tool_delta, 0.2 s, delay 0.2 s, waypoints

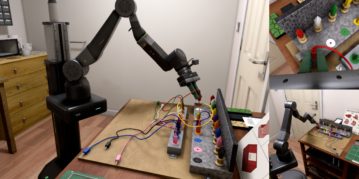R 307 329 941, 41 76 -50, -77 0 -63, 11. Camera 407, 0 30 95, 100 0 0

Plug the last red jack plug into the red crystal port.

R497500504500500500489
